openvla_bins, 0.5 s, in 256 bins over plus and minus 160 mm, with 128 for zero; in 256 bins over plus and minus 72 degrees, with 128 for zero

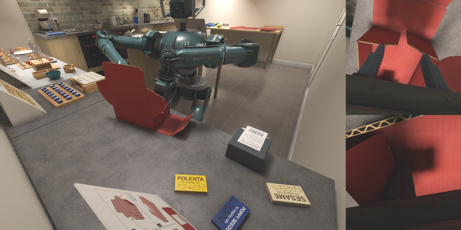R -228 -29 852, -3 85 52, 88 27 -39, 0. L -42 -54 710, -12 78 61, -41 52 -74, 62. Base. Camera 480, -1 -82 -58

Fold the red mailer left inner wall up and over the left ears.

128 128 128 128 128 128 0 165 124 111 124 81 99 162 128 128 128
